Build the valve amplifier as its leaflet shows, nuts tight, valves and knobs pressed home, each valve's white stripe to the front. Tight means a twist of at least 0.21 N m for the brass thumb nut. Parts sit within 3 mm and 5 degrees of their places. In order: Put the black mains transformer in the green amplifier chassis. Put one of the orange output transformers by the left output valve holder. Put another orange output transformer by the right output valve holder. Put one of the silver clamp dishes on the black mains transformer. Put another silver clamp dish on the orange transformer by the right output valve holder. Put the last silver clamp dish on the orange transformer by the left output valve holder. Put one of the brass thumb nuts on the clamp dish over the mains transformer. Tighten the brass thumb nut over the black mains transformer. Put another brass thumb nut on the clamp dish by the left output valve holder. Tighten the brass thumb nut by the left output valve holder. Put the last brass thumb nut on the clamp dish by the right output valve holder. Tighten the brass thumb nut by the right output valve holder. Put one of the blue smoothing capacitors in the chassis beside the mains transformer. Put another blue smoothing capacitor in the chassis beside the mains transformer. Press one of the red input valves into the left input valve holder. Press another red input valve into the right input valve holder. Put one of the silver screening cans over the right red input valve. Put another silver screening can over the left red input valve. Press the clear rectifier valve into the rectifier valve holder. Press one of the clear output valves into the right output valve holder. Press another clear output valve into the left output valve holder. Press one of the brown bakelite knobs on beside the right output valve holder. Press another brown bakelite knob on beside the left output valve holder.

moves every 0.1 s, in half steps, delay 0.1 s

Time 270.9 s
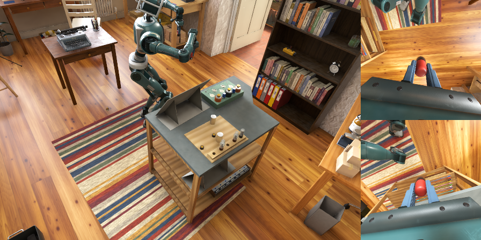C544 R543772733500600500589500545025e520731663 L519766834499600500471500596025e480713895

B563524441
B561523442
B559523444
B557522446
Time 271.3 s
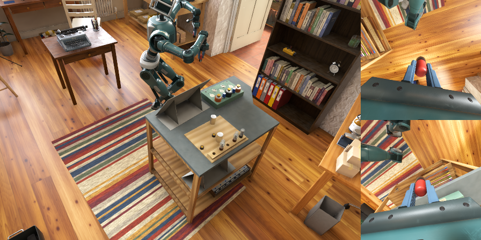C544 R563772725500600500596500528025e528731660 L557766829499600500489500599025e529713896

B555522448
B553521450
B550520453
B547518455
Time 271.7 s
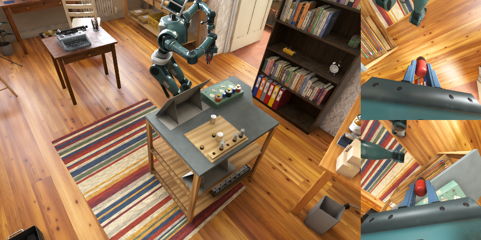C544 R579772716500600500599500513025e535731657 L590766819499600500505500600025e572713890

B545518457
B543517460
B540516463
B536515465
